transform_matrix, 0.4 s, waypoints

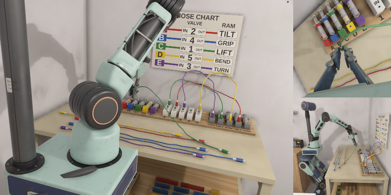R 615 91 931, 37 10 -92, -27 -94 -21, 13. Camera -521 -281 1295, 92 24 -31, 28 -96 7
matrix: 0.890 -0.266 0.371 0.615 -0.324 -0.941 0.101 0.091 0.322 -0.210 -0.923 0.931; gripper: 0.013

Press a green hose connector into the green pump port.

matrix: 0.841 -0.056 0.539 0.660 -0.074 -0.997 0.012 0.082 0.537 -0.050 -0.842 0.917; gripper: 0.006
